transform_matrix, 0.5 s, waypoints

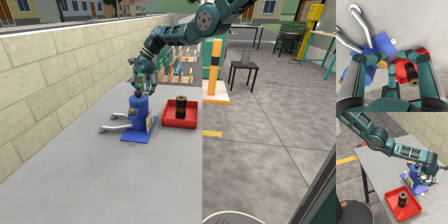R 614 4 135, 0 1 -100, -47 -88 0, 33, tips 0 -23 152, 22 13 153, -22 13 153. Base. Camera 25 519 461, 57 -65 -49, -75 -66 1
matrix: 0.881 -0.473 -0.003 0.614 -0.473 -0.881 0.007 0.004 -0.006 -0.004 -1.000 0.135; gripper: 0.033; thumb: 0.000 -0.023 0.152; index: 0.022 0.013 0.153; middle: -0.022 0.013 0.153
base: 0.000 0.000 0.000

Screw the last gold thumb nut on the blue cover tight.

matrix: 0.881 -0.474 0.000 0.613 -0.474 -0.881 0.004 0.007 -0.002 -0.004 -1.000 0.136; gripper: 0.034; thumb: 0.000 -0.026 0.152; index: 0.022 0.013 0.152; middle: -0.023 0.012 0.153
